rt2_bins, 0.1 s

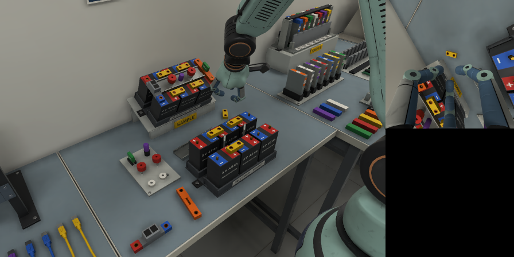R 471 -143 138, 35 -34 -87, -31 84 -45, 28, tips 0 -22 146, 18 11 146, -19 11 145. Base. Camera -11 444 584, 59 -52 -62, -67 -74 -1

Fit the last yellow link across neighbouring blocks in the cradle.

0 134 123 119 114 130 143 200 128 128 128 128 128 128 128 128 128 128 128 128
